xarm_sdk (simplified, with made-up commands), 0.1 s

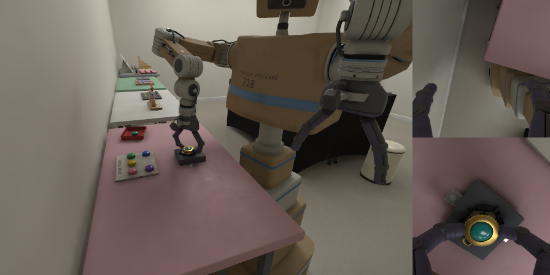R 354 -115 31, 0 0 -100, 29 -96 0, 39, tips 0 -28 129, 0 28 130. L 338 351 206, 0 0 -100, 0 -100 0, 126, tips 0 75 146, 0 -74 147. Base. Camera 740 463 397, -58 -71 -41, -78 63 1
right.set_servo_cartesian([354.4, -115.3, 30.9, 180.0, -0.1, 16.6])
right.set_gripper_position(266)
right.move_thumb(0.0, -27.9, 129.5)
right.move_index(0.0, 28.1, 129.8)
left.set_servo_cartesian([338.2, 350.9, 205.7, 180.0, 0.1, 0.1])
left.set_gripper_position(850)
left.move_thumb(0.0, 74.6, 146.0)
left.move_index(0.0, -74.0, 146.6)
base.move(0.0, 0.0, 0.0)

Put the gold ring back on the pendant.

right.set_servo_cartesian([355.0, -115.6, 30.6, 179.9, -0.1, -9.3])
right.set_gripper_position(168)
right.move_thumb(0.0, -18.1, 126.0)
right.move_index(0.0, 12.7, 124.3)
left.set_servo_cartesian([338.4, 351.1, 205.4, 180.0, 0.1, 0.1])
base.move(0.1, 0.0, 0.0)
